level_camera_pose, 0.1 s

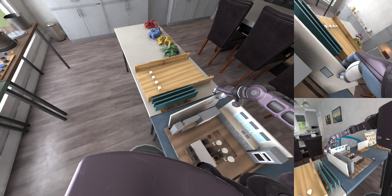R 411 495 320, 8 99 8, -45 -3 89, 4, tips 13 30 105, 19 47 105, 6 46 105, -9 36 47, -18 35 43. Base. Head 10 58. Camera 628, 0 85 53, 100 0 0
R603624330508599508455497589004t500500500i500500500m500500500r500500500l500500500 B500500500 E500500

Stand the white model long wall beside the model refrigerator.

R603624330508599508455496589000t501513495i500496499m499493497l500500501 E499500
